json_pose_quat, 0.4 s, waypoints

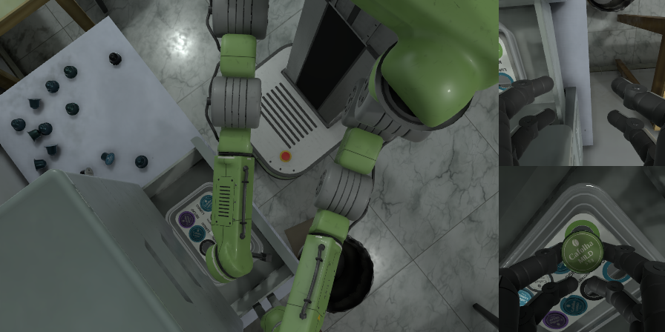R 470 241 90, 0 0 -100, 72 69 0, 22, tips 19 -18 147, 18 20 147, -18 13 144, -18 -12 144. L 492 424 186, 10 -1 -99, 12 99 0, 54, tips 19 35 146, 18 -35 146, -18 -35 147, -18 35 146. Base. Camera 371 178 1230, -5 -6 -100, -78 63 0
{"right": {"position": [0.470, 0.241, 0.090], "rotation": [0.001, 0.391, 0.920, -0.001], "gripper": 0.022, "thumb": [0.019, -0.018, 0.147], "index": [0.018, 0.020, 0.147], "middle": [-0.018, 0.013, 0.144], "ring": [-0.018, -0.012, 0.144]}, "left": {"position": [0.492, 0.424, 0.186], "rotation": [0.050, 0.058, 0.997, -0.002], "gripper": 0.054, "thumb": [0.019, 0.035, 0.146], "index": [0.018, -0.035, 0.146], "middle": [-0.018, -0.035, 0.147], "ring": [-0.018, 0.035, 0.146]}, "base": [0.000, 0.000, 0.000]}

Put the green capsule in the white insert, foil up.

{"right": {"position": [0.469, 0.241, 0.057], "rotation": [0.001, 0.391, 0.920, 0.000], "gripper": 0.007, "thumb": [0.019, -0.013, 0.145], "index": [0.018, 0.011, 0.144], "middle": [-0.018, 0.012, 0.144]}, "left": {"index": [0.018, -0.035, 0.147]}}
